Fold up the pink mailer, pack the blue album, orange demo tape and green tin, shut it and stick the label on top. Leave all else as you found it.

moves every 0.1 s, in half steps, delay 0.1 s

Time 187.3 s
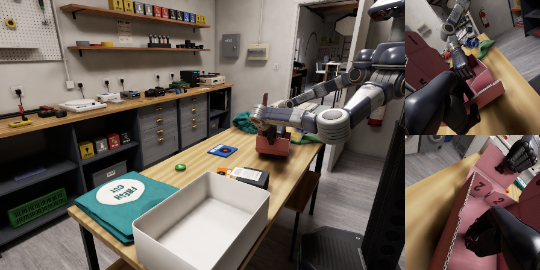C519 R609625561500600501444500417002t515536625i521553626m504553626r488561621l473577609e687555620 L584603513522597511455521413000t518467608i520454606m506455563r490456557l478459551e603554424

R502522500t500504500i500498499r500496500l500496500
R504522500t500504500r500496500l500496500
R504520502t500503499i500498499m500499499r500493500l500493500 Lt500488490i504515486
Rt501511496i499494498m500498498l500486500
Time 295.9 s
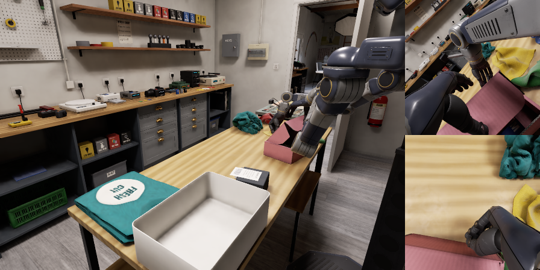C519 R608616577498580440460555574000t514540624i522549625m504549625r487551621l472553609e691565556 L625583549492599515547517413087t515505624i521402626m504402625r487401622l472402606e605590473

R503512482 L498502498
R501506488 L498512496500494500500
L496520494502490500500
L496526494502488500500
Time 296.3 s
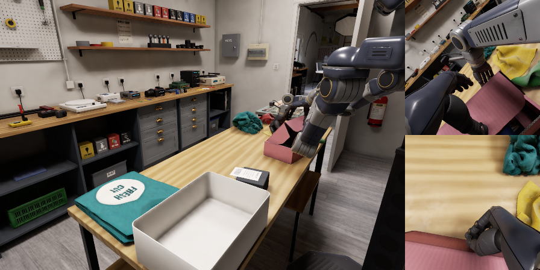C519 R608618575498580440460555574000t514540624i522549625m504549625r487551621l472553609e692567554 L625584548492599515549517415087t515504624i521402626m504402625r487401622l472402606e605590473

L494526494502488500500t500494500i500504500m500504500r500503500l500504502
R500498498 L496526494502488502500t500498500i500507500m500506500r500506500
L497526492502490502500t500491502i500503501m500501500
L497524492502492502500
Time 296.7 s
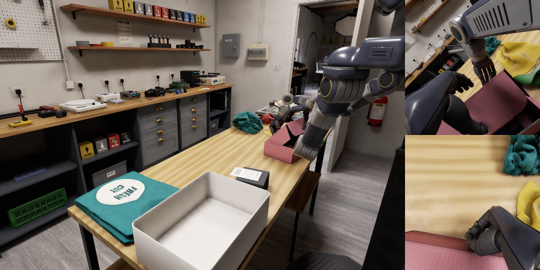C519 R608618575498580439460555573000t514540624i522549625m504549625r487551621l472553609e692567554 L624590548490598515556518419081t515503624i521407626m504406625r488405622l472405607e606592470

L499524492502492504500t500488501i500502500m500501500r500504500l500503501
Rt501503499 L503526488511494509500
L509528485519498515500
L509524485519500515500i500501500m500502500
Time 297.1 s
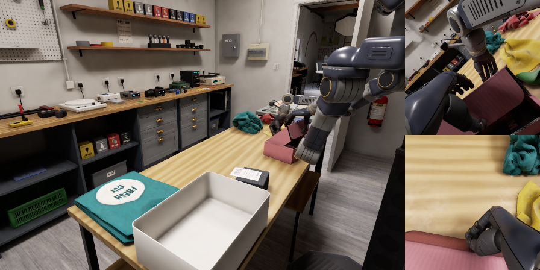C519 R608618575498580439460555573000t514540624i522549625m504549625r487551621l472553609e692567554 L624595546485597519559524423071t516494625i521409626m504406625r488410622l473409608e607594465

L509520489515502513500t500496500i500502500m500502500r500502500l500502501
L507518489513502511500i500504500m500503500r500503500
L507518491513500509500t500496500
L504512494508500505500i500505500r500502500l500502500
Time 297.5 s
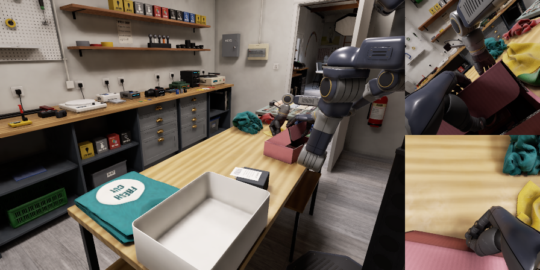C519 R608618575498580439460555573000t514539624i522549625m504549625r487551621l472553609e692567554 L626599544477593530556538426069t516493625i521409626m504408625r488412622l473410609e606597457

Lt500495500m500502500r500501500
Ll500501500
hold
L502502498i500505501m500503500l500501500
